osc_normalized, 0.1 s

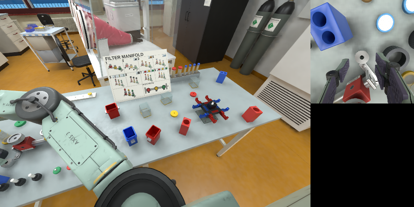R 570 556 69, -1 0 -100, 58 81 0, 53. Base. Head -17 46. Camera 233 -24 549, 67 -20 -72, -29 -96 0

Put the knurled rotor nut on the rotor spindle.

[0.000, 0.001, -0.072, 0.000, 0.000, 0.000, 0.12, 0.000, 0.000, 0.000, 0.000, 0.000]
